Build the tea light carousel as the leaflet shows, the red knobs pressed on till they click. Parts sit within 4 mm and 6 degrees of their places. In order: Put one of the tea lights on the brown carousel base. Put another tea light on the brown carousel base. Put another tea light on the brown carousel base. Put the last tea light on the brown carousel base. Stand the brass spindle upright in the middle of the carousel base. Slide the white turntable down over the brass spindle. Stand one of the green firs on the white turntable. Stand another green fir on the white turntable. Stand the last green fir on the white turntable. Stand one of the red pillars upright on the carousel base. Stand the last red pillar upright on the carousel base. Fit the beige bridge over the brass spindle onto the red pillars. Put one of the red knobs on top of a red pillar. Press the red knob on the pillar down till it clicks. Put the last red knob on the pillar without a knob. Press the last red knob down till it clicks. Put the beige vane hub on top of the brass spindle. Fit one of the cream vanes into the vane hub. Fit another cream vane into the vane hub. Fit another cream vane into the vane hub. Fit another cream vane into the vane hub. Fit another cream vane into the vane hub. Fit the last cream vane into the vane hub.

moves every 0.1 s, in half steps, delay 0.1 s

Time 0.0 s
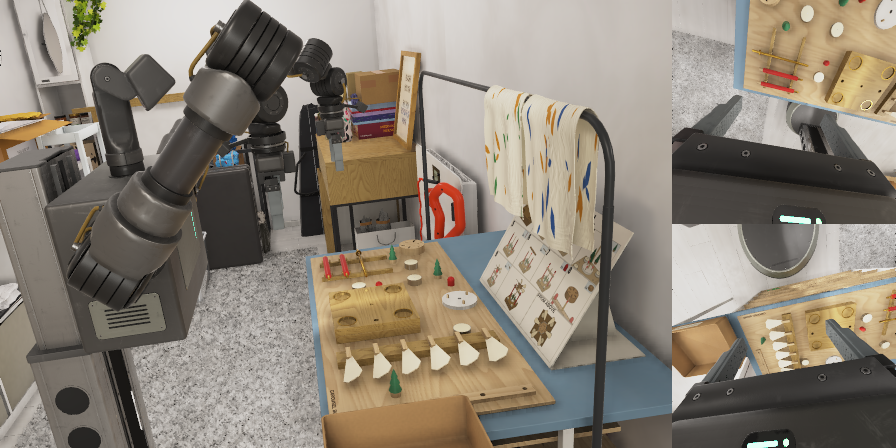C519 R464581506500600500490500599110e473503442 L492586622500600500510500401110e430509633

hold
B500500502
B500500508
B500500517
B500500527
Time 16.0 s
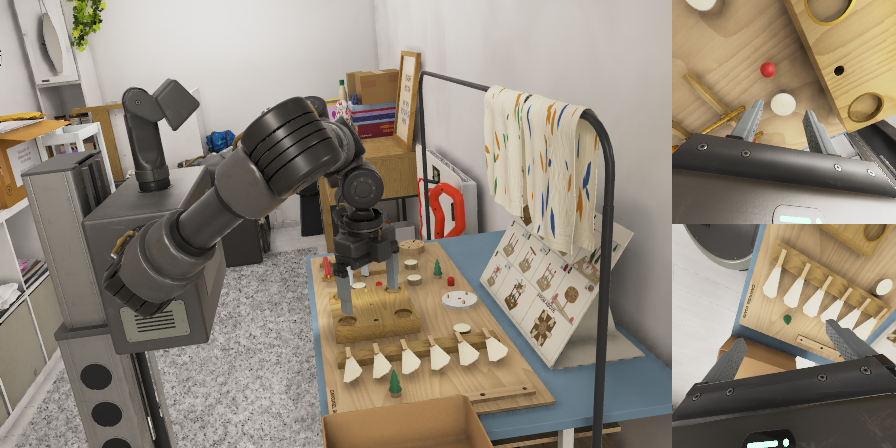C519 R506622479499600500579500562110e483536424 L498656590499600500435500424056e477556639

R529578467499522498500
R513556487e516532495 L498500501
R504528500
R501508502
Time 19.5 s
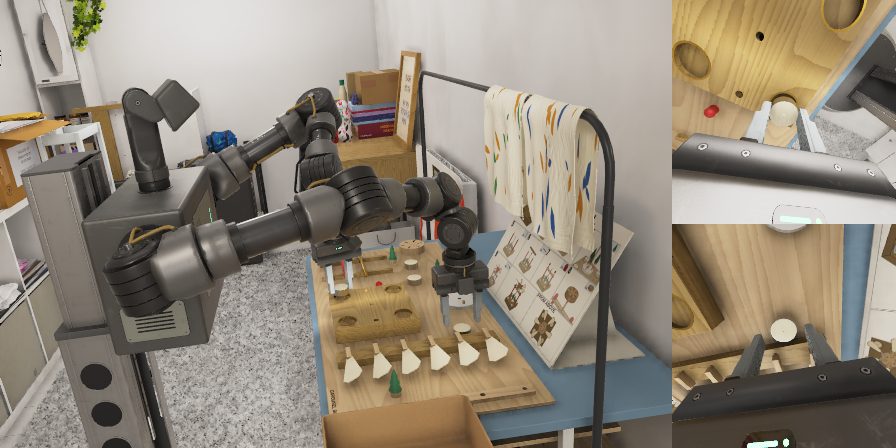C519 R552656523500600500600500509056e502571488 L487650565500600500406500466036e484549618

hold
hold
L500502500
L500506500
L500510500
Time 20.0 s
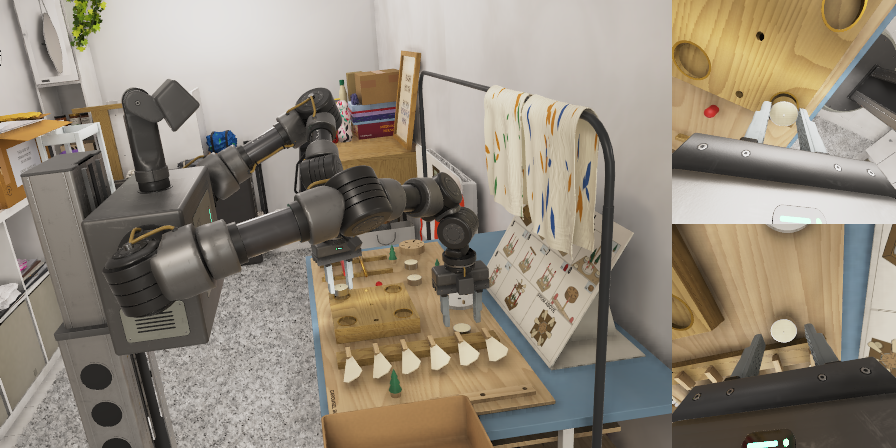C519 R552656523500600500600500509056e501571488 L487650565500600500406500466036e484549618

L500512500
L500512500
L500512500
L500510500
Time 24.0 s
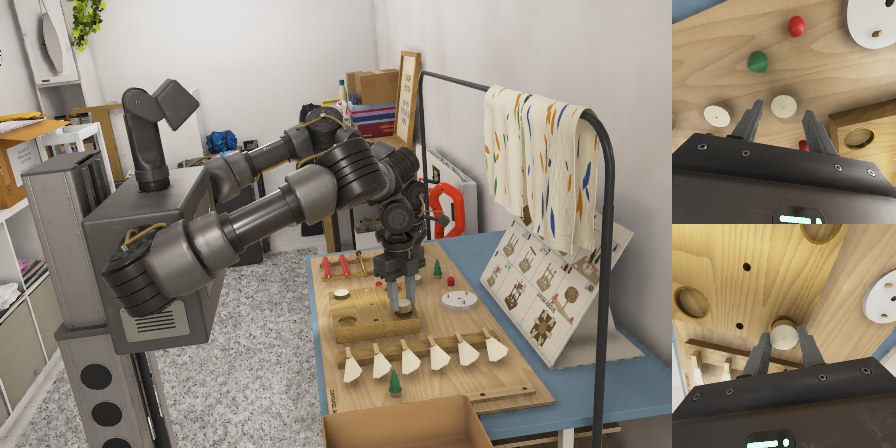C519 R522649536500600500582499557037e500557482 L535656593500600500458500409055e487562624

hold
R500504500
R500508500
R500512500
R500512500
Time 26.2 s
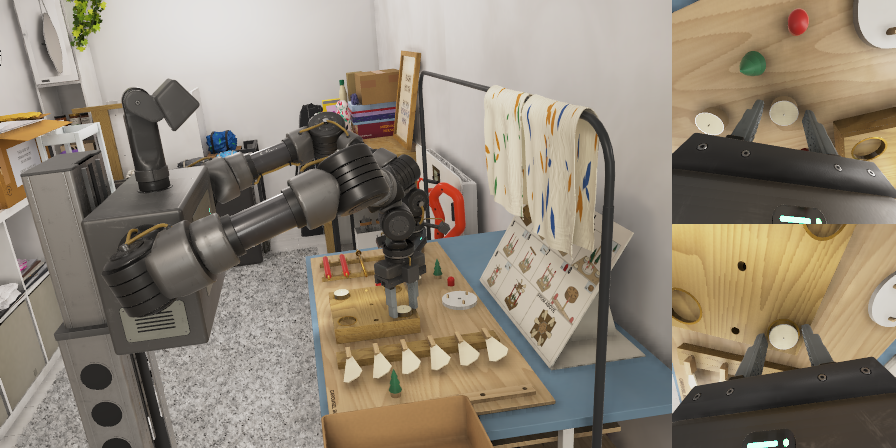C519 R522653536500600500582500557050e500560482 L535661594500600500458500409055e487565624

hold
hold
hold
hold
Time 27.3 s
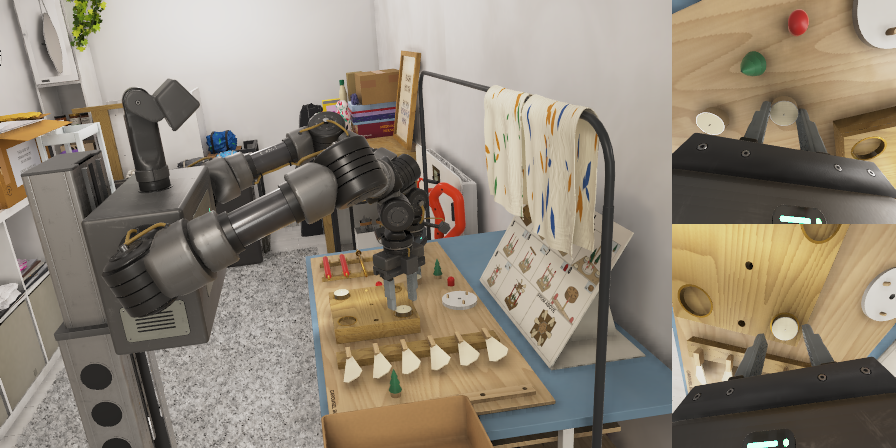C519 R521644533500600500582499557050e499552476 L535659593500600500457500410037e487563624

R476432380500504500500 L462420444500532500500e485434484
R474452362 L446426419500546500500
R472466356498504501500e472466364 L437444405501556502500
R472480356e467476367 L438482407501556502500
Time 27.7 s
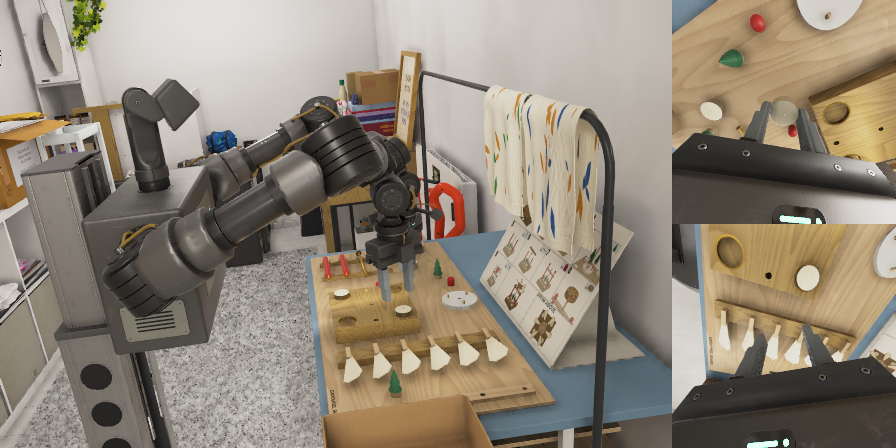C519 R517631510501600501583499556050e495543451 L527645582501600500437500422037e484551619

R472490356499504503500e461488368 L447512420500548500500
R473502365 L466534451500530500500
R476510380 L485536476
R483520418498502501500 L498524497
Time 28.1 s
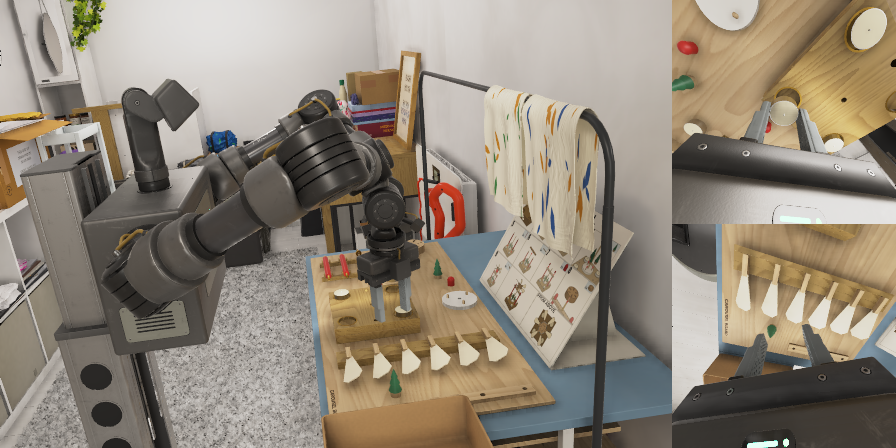C519 R513630486500600501584499554050e490541431 L519647569501600501419501442037e486550614

R491524453
R496518483
hold
hold
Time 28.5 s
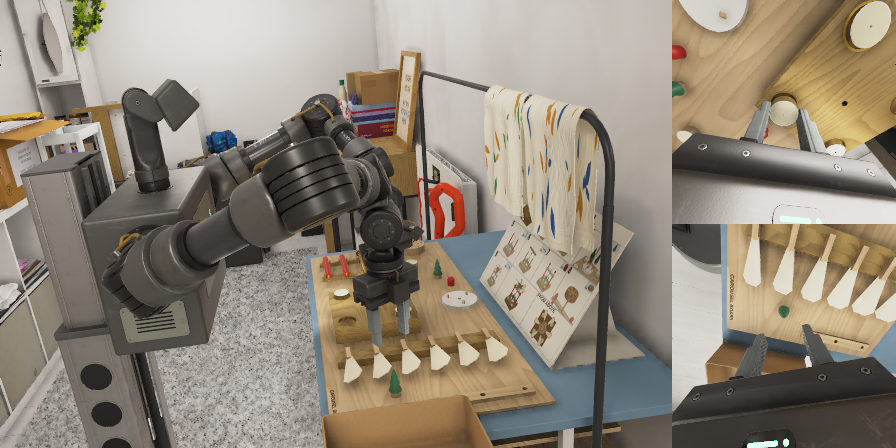C519 R510633475500600500585500553050e487545421 L519650568500600501418501442037e487553614

hold
L500502500
L500506500
L500510500
L500512500
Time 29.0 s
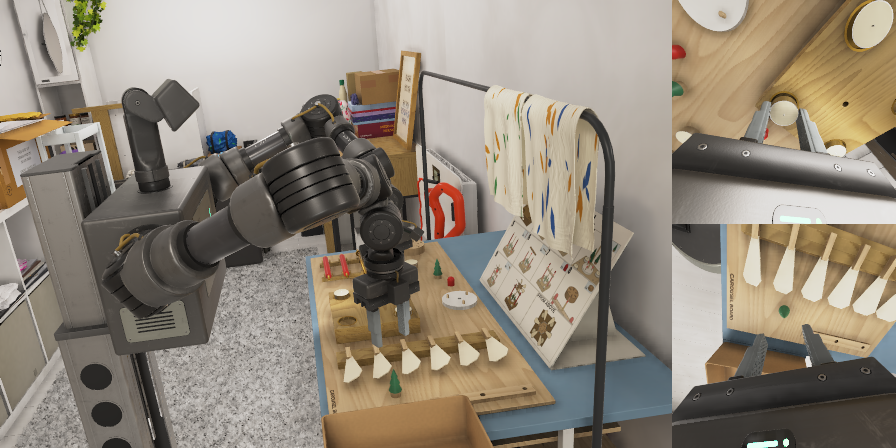C519 R510633475500600500585500553050e487545421 L519651568500600501418501442037e487553614

L500512500
L500512500
L500510500
hold
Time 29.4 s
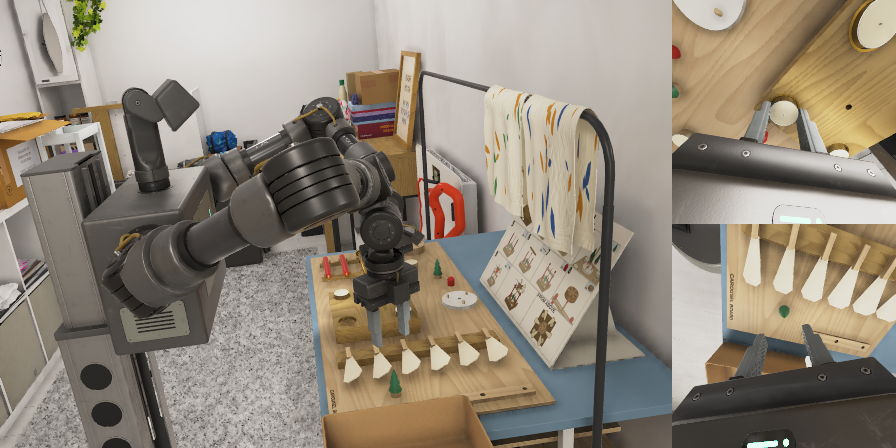C519 R510633475500600500585500553050e487545421 L519653568500600501418501442037e488555613

hold
R498500501 L500500500
hold
L500500500500500500513
R500500500
hold
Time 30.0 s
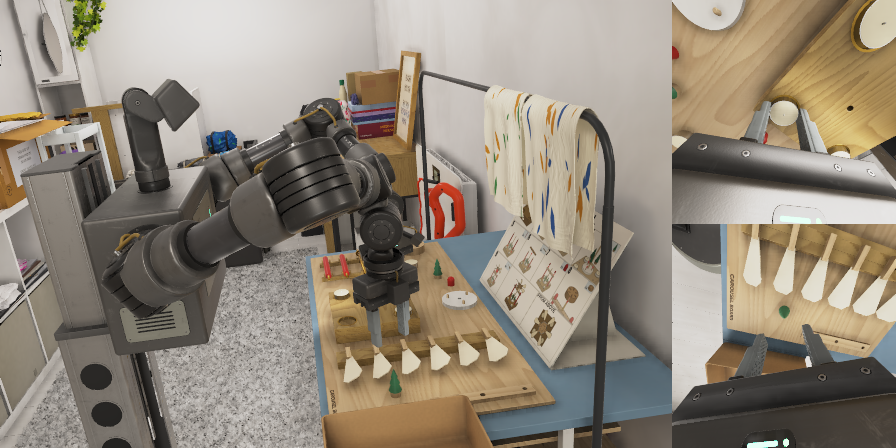C519 R510634475500600500585500553050e487545421 L519653568500600501418501442049e488555613

hold
L500498500
L500486500
L501468502
L509452525500490500500
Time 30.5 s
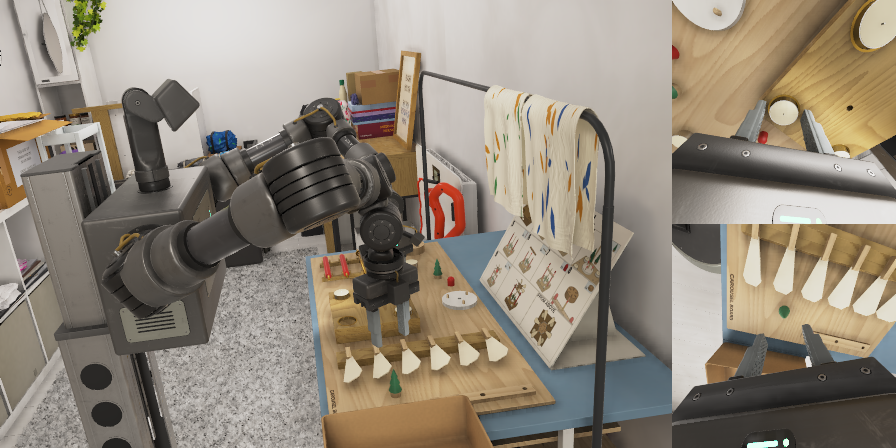C519 R510634475500600500585500553050e487545421 L519652568500600501418501442050e487554614

L518446555500476500503e476466537
L531458589498460501500e473478555
L539476613498450501505e474492564
L542496625500446500500
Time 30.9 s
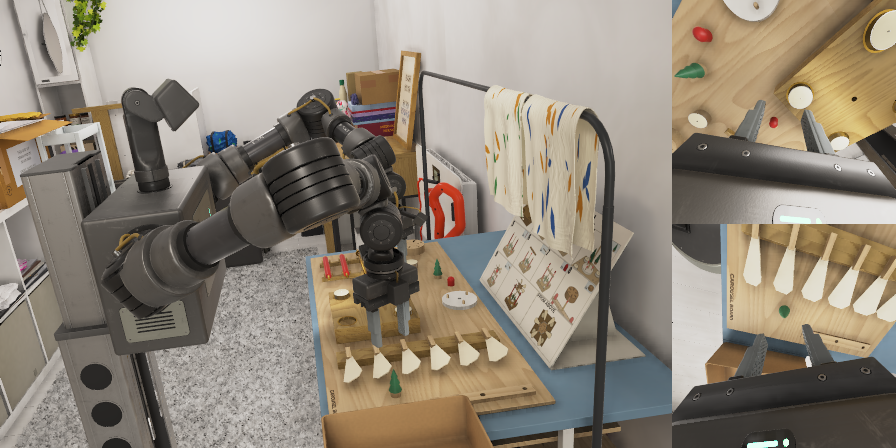C519 R510634475500600500585500553050e487545421 L522643577501600500427501432053e483549619

L542506625500446500500
L543518622500446500500
L542530621500446500500
L537544607502452499500
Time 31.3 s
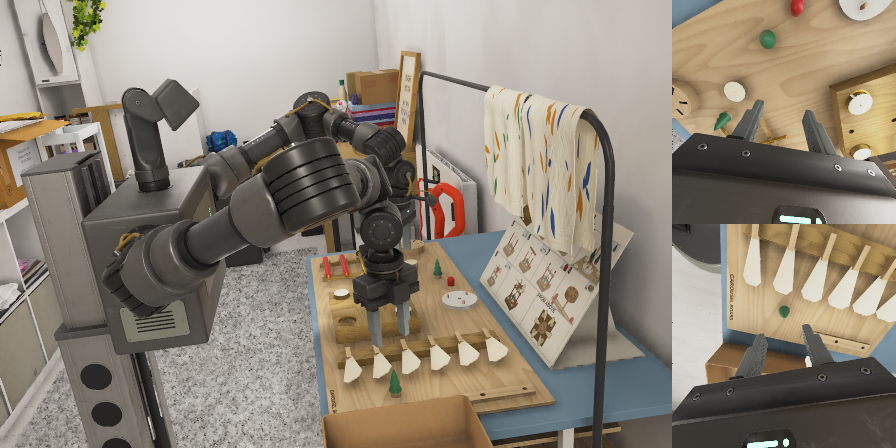C519 R510634475500600500585500553050e487545421 L531645604500600499460499408055e480555634

L529552586502462499500
L518550555502476499500
L509542525
L504526507
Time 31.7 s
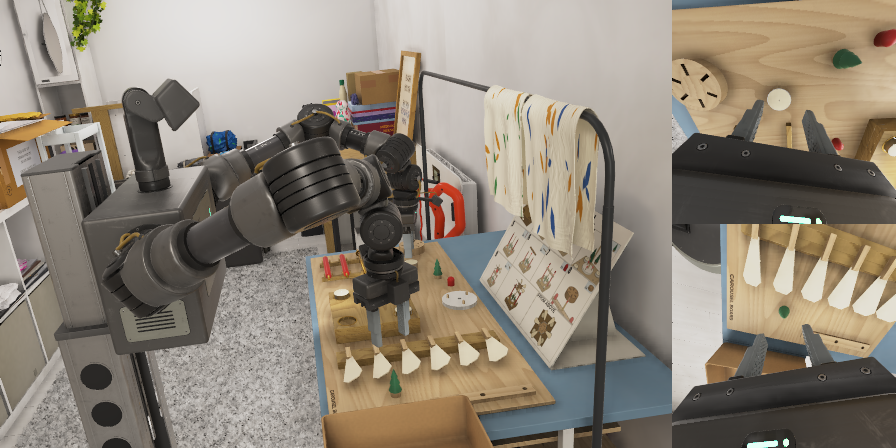C519 R510634475500600500585500553050e487545421 L536654619500600500482500402055e481563637

hold
L500500500500500500500
hold
hold
hold
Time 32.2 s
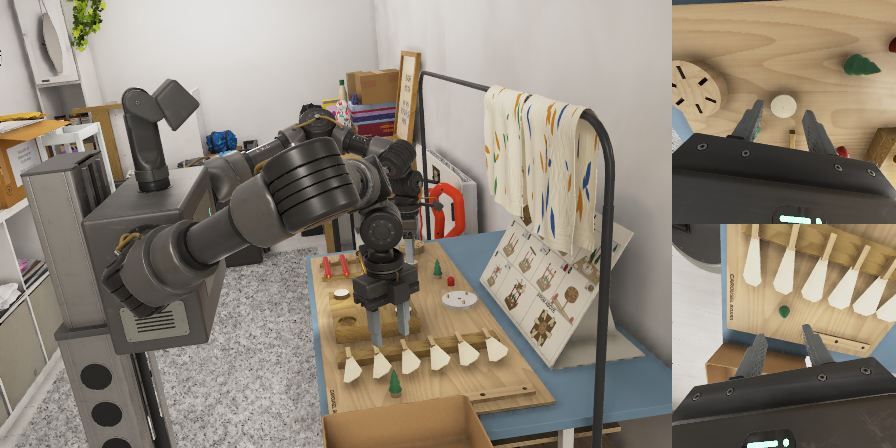C519 R510634475500600500585500553050e487545421 L536656619500600500483500402055e481564637

L500510500
L500520500
L500528500
L500524500
L500514500
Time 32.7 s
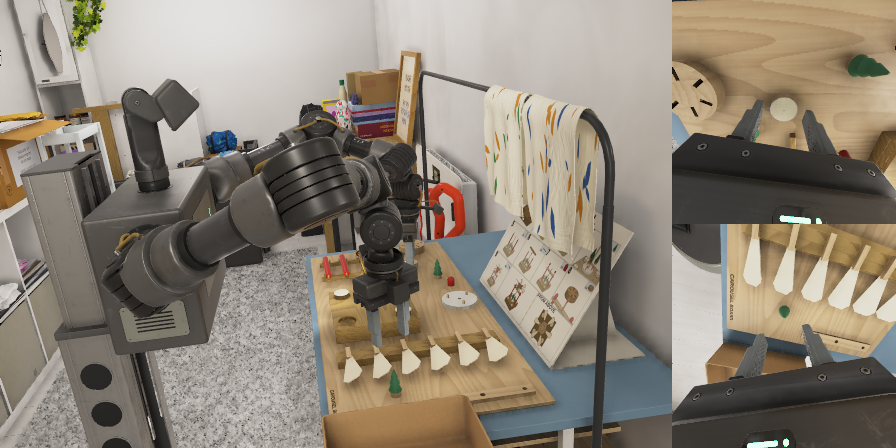C519 R510634475500600500585500553050e487545421 L536660620500600500483500402055e482567637

hold
L500500500
L500500500500500500478
hold
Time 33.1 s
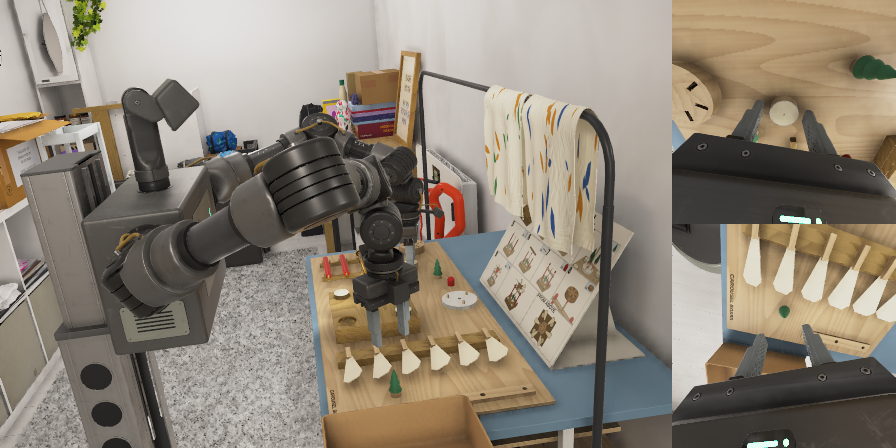C519 R510634475500600500585500553050e487545421 L536661620500600500483500402055e482567637

hold
hold
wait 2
L498480497
L494460490500504500500
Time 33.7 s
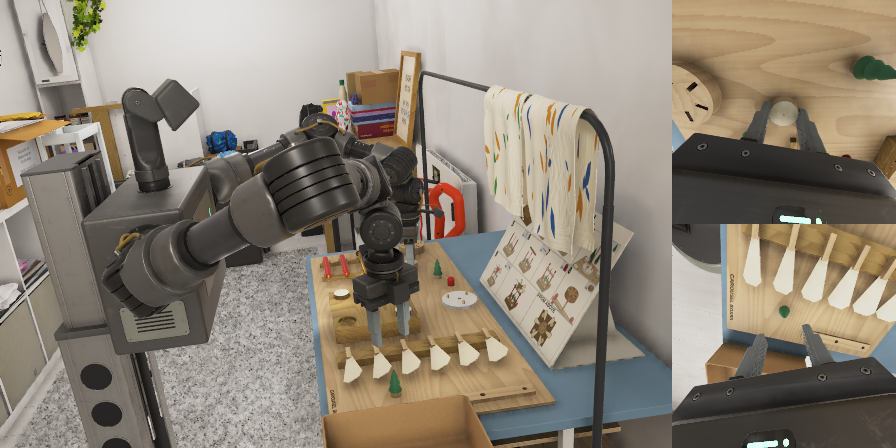C519 R510634475500600500585500553050e487545421 L536661620500600500483500402036e482567637

L481440467500514500500
L465434437500528500500
L452440410500540500500
L442456395501546502500
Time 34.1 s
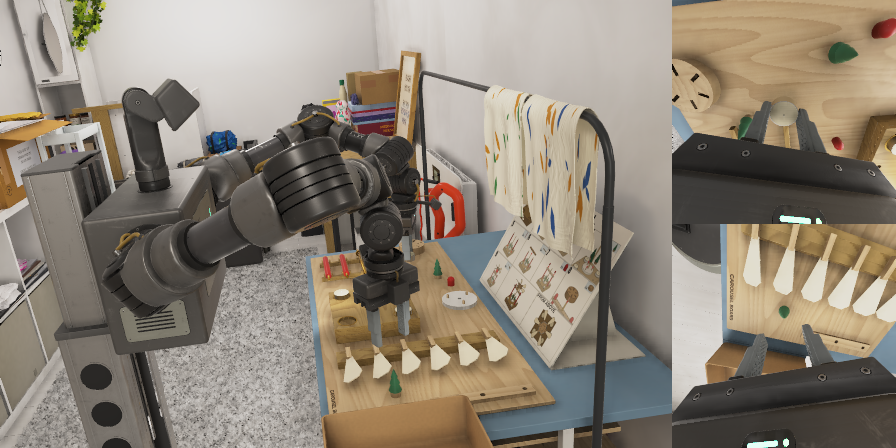C519 R510634475500600500585500553050e487545421 L532650612501600500471500404036e479558637

L437470386501550502500
L435478383501550502500
L433486381498552501500e512472452
L433492381498552501500e517478444
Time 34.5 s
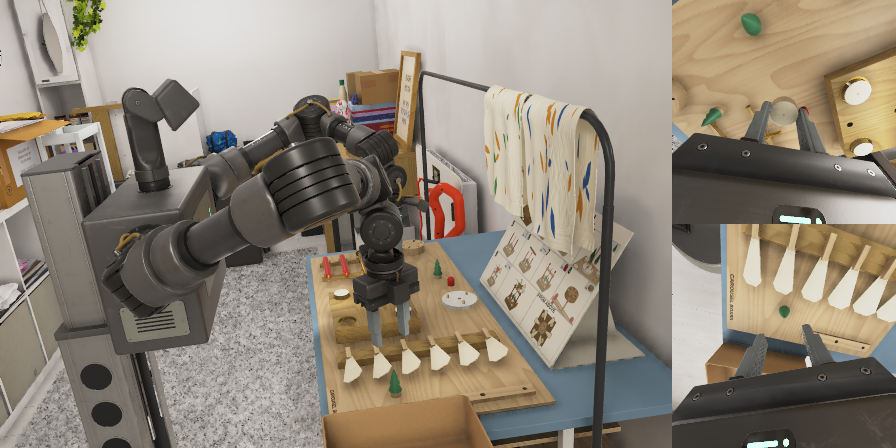C519 R510634475500600500585500553050e487545421 L520644590501600501442501419036e481553630

L433496381498552501500e520482435
L433498381499552503500
L433502381501552502500
L433504381500552500500
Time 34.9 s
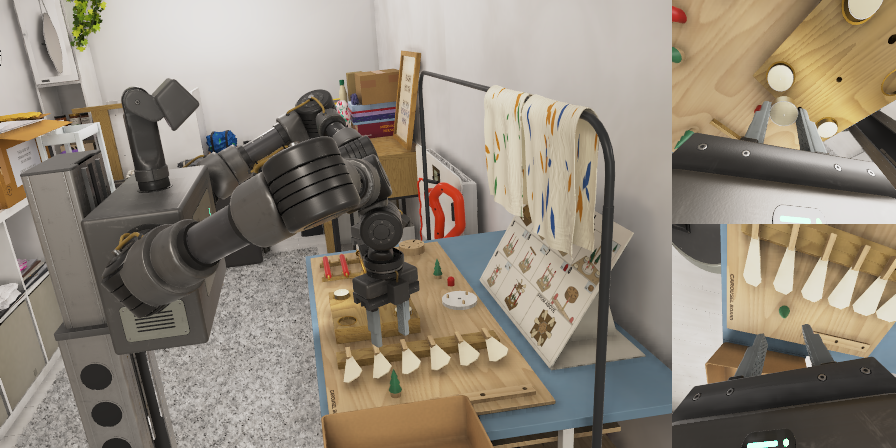C519 R510634475500600500585500553050e487544421 L508643567500600501417500444036e485550616

L433508381500552500500
L436512384498550501500e513496397
L442516395499546503500
L450518411498540501500
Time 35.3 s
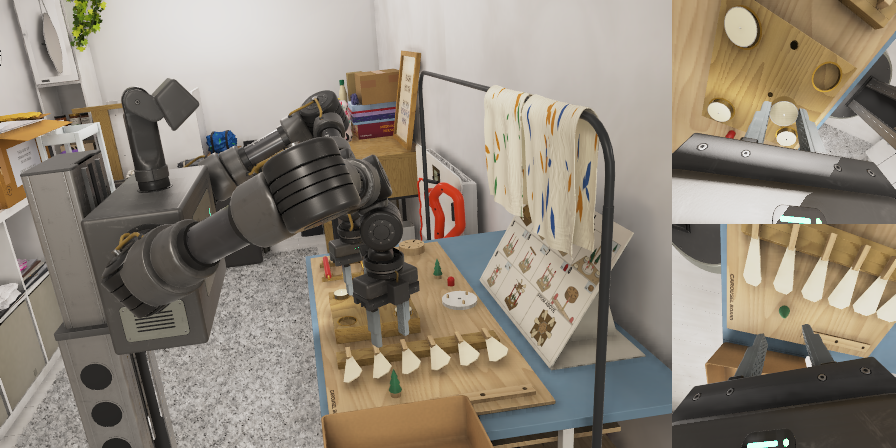C519 R510634475500600500585500553050e487545421 L495645544500600501403501475036e488549596

L467520441500526500500
L482524469500514500500
L494516490
hold
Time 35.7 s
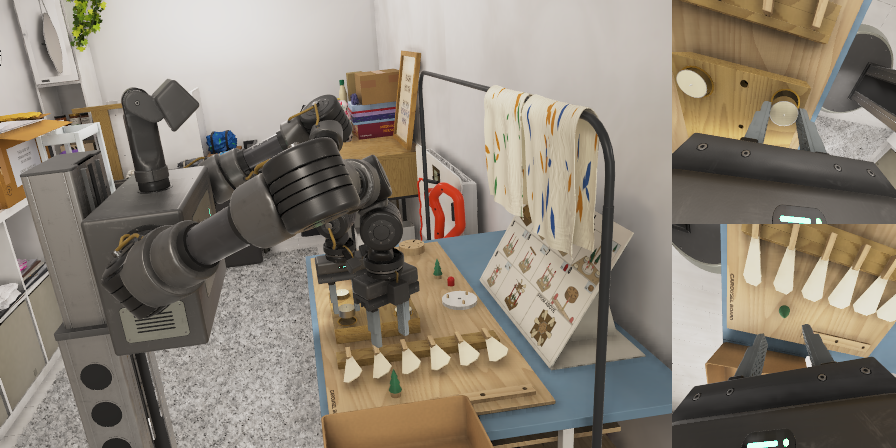C519 R510634475500600500585500553050e487545421 L490649533500600501400500491036e489552587

L500500500
hold
hold
L500502500
L501506502
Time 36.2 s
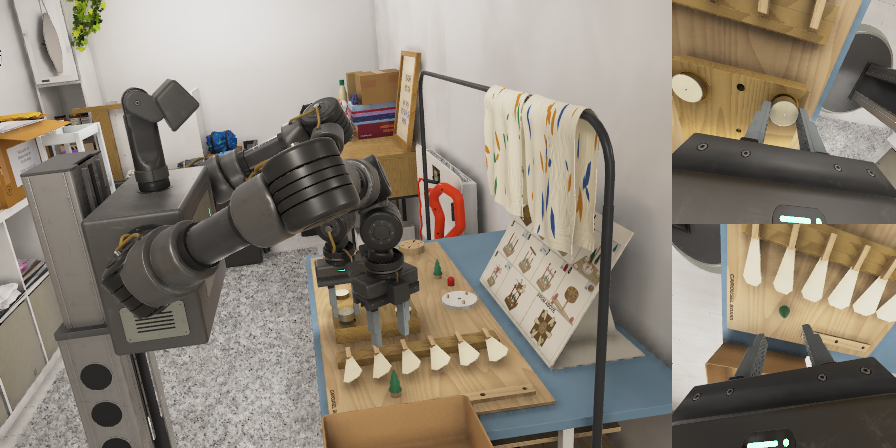C519 R510634475500600500585500553050e487545421 L490650533500600501400500491036e489552587

L501510502
L501512502
L500512500
L500512500
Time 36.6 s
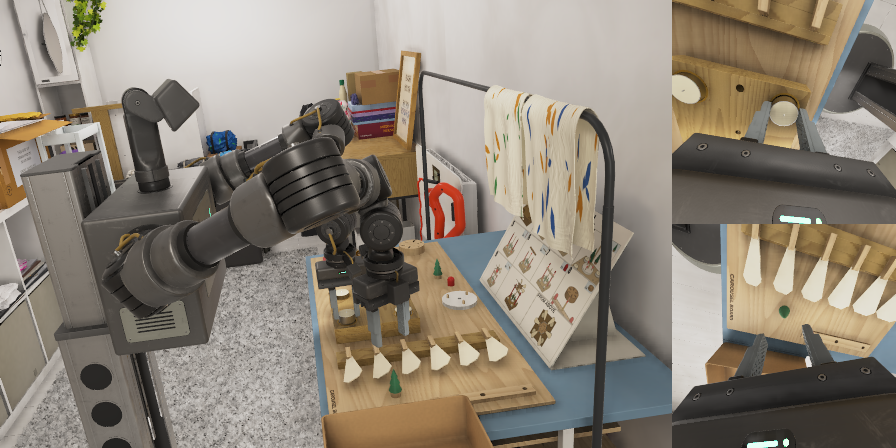C519 R510634475500600500585500553050e487545421 L490652533500600501400500491036e490554587

L498510501
L498506501
hold
L500500500
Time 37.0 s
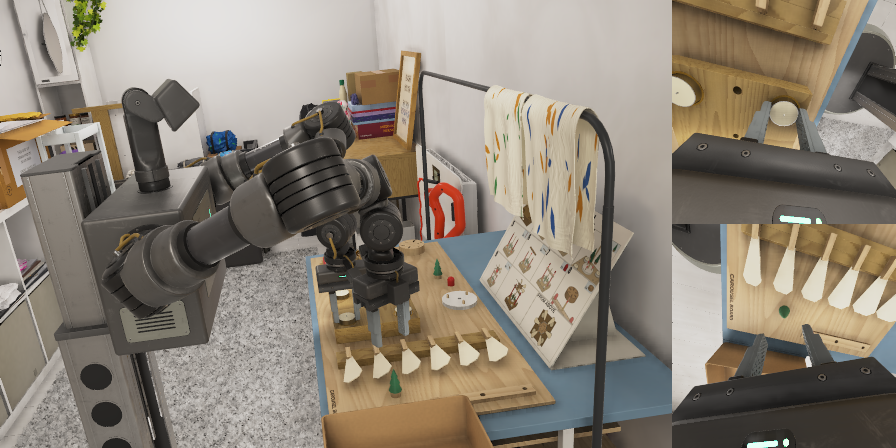C519 R510634475500600500585500553050e487545421 L490653533500600501400500491036e490555587

hold
L500500500500500500514
hold
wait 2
L500498500
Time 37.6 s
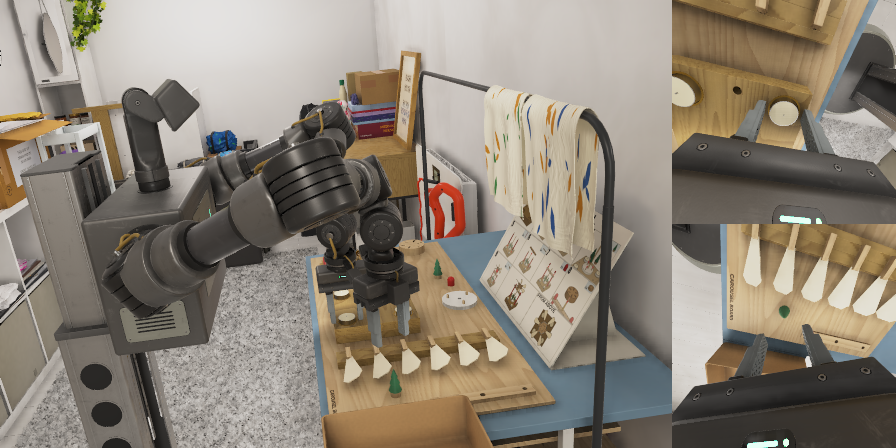C519 R510634475500600500585500553050e487545421 L490653533500600501400500491050e490555587

L500482500
L502462506
L505444537507500500500
L509436577514500500494e475440542
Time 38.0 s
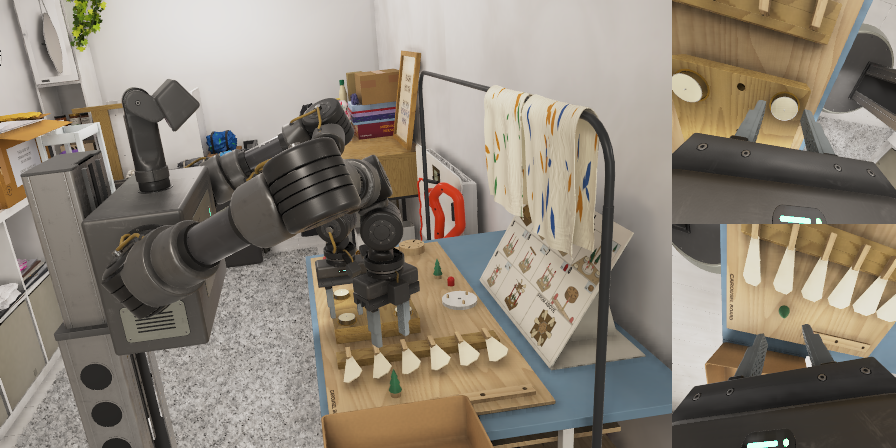C519 R510634475500600500585500553050e487545421 L490649534500600501400500491050e490553588

L515448616522500500500e473442558
L517468638525500503488e476458563
L519488649528500503500e484478560
L521498652528500503494e484480553
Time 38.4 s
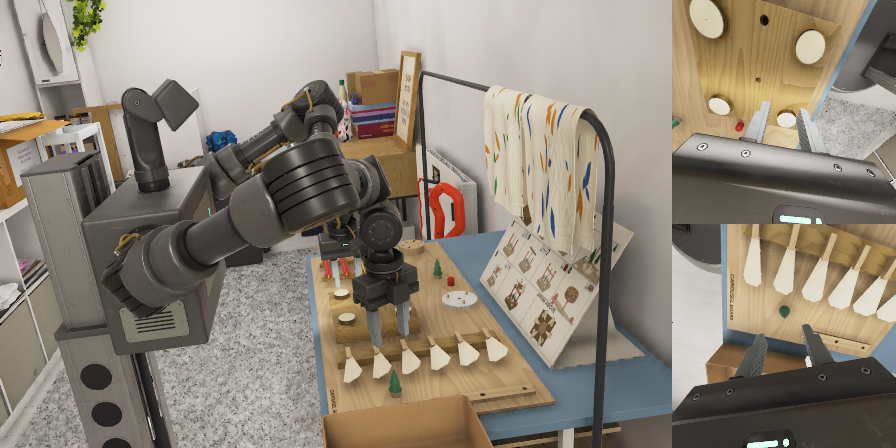C519 R510634475500600500585500553050e487545421 L493640560499598517400500491038e484542601

L520508651528500503500e486486545
L519512649530500502495e489494543
L519518649530500502500e495508541
L520520651529500501500e497516544
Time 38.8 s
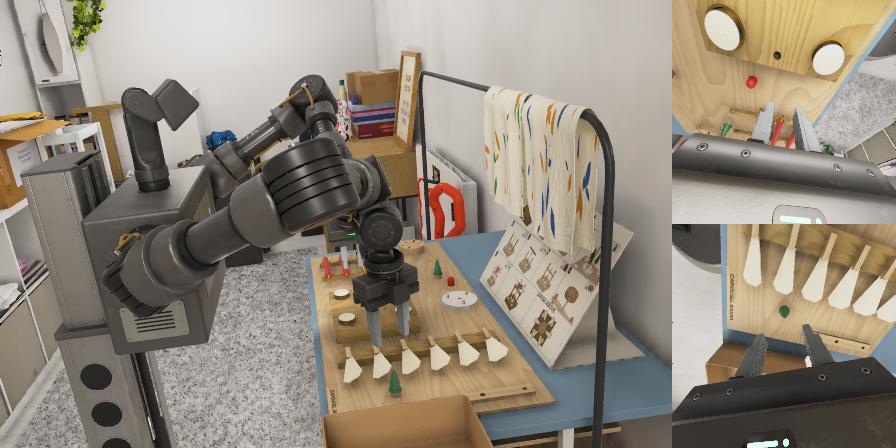C519 R510634475500600500585500553050e487545421 L496642589497594535400500491027e482540610

L520524651529500501500e501522542
L521528648529500501500e504528540
L519532637527500502500e508536535
L517534622524502501497e509538530
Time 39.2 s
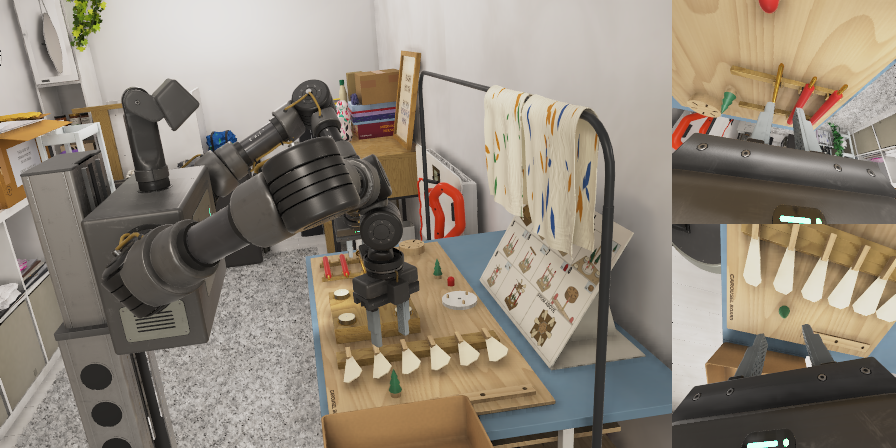C519 R510633475500600500585500553050e487544421 L500647617495586551400500491027e482545619

L513532587517502501500
L506530551510500501500
L503522519504500500500
hold
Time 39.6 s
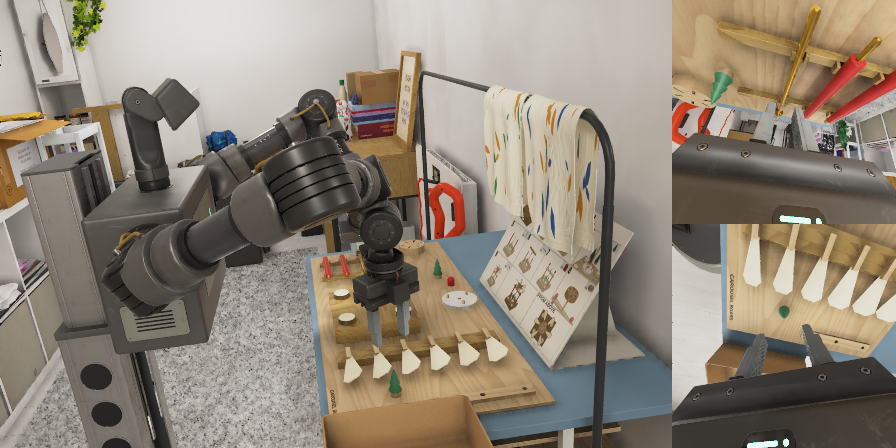C519 R510634475500600500585500553050e487544421 L501653629494581558400500491024e483551622

hold
L500500500
hold
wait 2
L500516500
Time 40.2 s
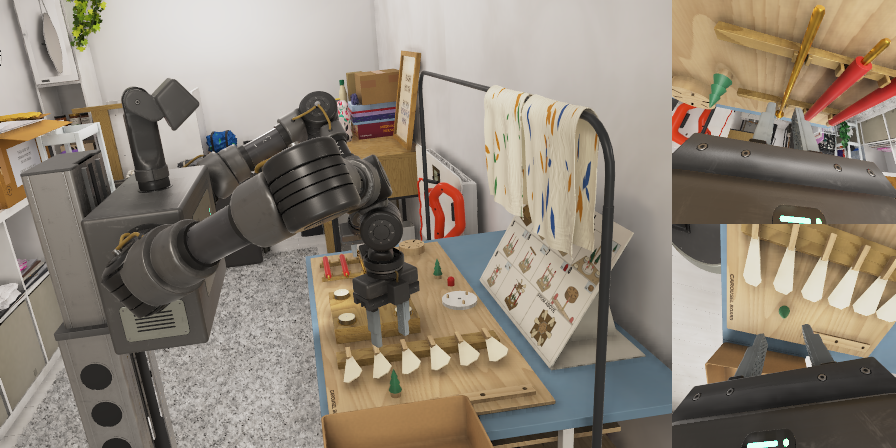C519 R510634475500600500585500553050e487544421 L502653629495581558400500491024e484551622

L500532500
L500544500
L501538502
L498524501
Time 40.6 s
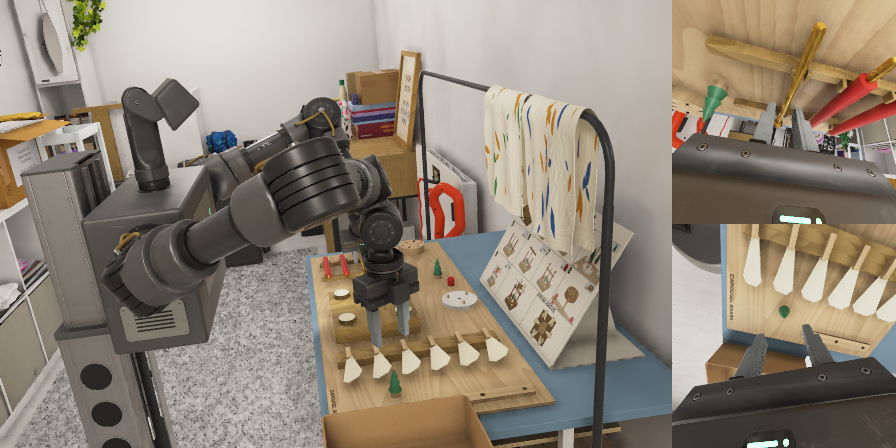C519 R510634475500600500585500553050e487544421 L502660629495581558400500491024e486557622

L500508500
hold
L500500500500500500476
hold
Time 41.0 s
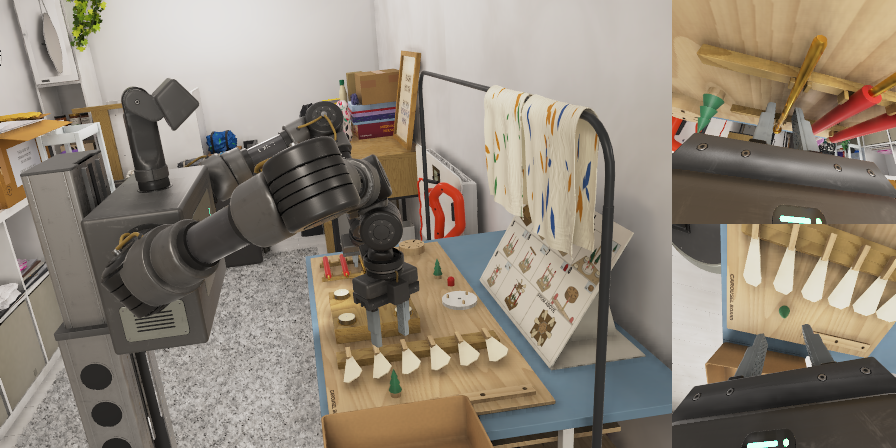C519 R510634475500600500585500553050e487544421 L502661629495581558400500491024e486558622

hold
hold
hold
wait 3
L500480500
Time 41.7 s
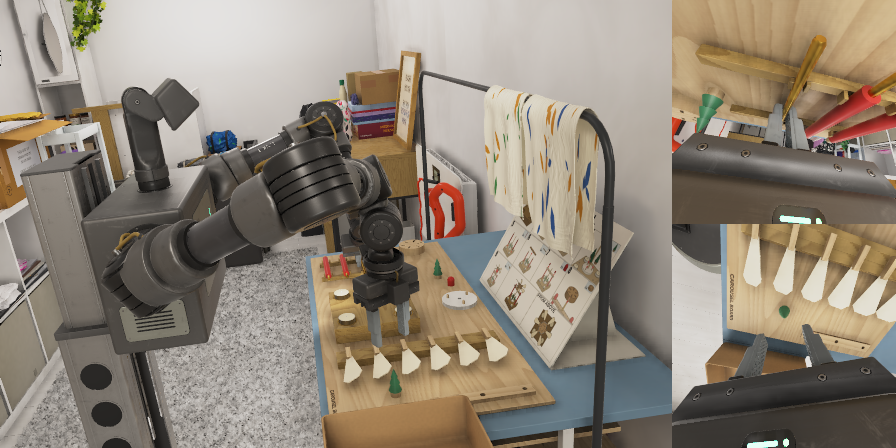C519 R510634475500600500585500553050e487544421 L501661629495581558400500491007e486558622

L501456494497500499500
L502428473486500500500
L499414443470500498500e449418532
L502414406450500496500e435418554
